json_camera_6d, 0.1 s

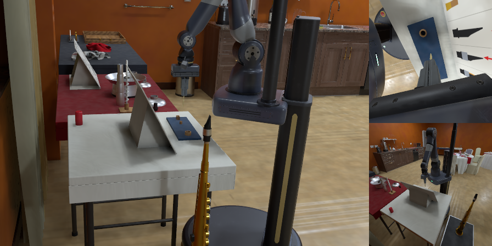R -2 -129 1754, -4 94 34, -97 4 -23, 0. Base. Camera 638, 5 -94 -33
{"arm": {"position": [-0.002, -0.129, 1.754], "rotation": [0.232, 0.336, -0.913, -0.972, 0.037, -0.234], "gripper": 0.000}, "base": [0.000, 0.000, 0.000]}

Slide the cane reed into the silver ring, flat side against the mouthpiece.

{"arm": {"position": [0.006, -0.126, 1.702], "rotation": [0.232, 0.332, -0.914, -0.972, 0.045, -0.231], "gripper": 0.000}, "base": [0.000, 0.000, 0.000]}
